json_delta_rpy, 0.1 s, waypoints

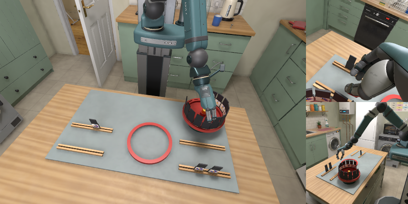R 579 328 1010, -1 38 -92, 100 4 0, 18, tips 15 31 125, 21 63 126, 4 64 125. Base. Camera 1002 129 1479, -69 -7 -72, -15 99 5

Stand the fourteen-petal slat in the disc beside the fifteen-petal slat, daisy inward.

{"arm": {"position": {"x": 120.8, "y": -14.3, "z": -22.9}, "rotation": {"roll": -0.2, "pitch": -0.5, "yaw": -0.2}, "thumb": {"thumb_x": -0.1, "thumb_y": 0.0, "thumb_z": 0.0}, "index": {"index_x": 0.0, "index_y": 0.9, "index_z": 0.0}, "middle": {"middle_x": 0.0, "middle_y": -0.1, "middle_z": 0.0}}, "base": {"forward": 0.3, "left": 0.0, "turn_left": 0.0}}
